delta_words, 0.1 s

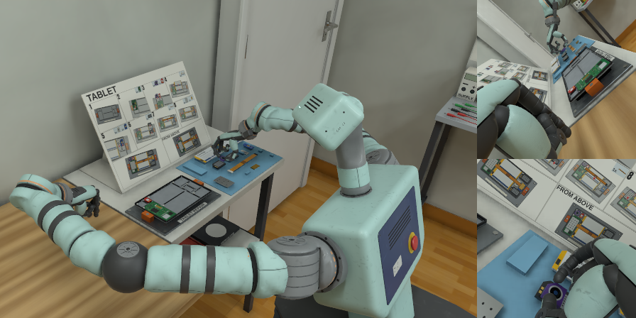R 22 777 1279, -18 95 -26, -83 0 57, 9, tips 15 24 90, 15 53 92, 5 37 53. L -282 743 919, 17 95 28, -48 33 -81, 0, tips 18 -37 67, 14 -40 105, 5 -37 62. Base. Camera 814, 5 52 86, 100 -10 0

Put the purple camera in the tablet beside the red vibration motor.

R left 36 up 2 near 38 tipaway 0 close 9t500505498i501495498m500500500 L away 1 tipaway 0t500500500i500500499m500501500 B500500500
